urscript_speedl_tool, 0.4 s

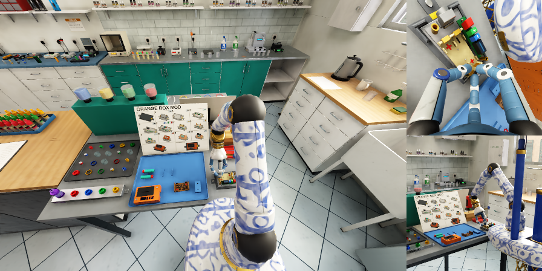R 85 677 346, 5 80 -60, -83 -30 -47, 11, tips 0 -14 147, 11 6 145, -12 8 147. Base. Camera 718, 0 73 68, 100 0 0

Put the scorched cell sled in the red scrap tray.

speedl(in_tool([0.010, 0.093, -0.058, 0.05, -0.20, 0.14]), a=5)
rq_move(231)
set_thumb([0.000, 0.000, 0.000])
set_index([0.000, 0.000, 0.000])
set_middle([0.000, 0.000, 0.000])
set_base([0.000, 0.000, 0.000])
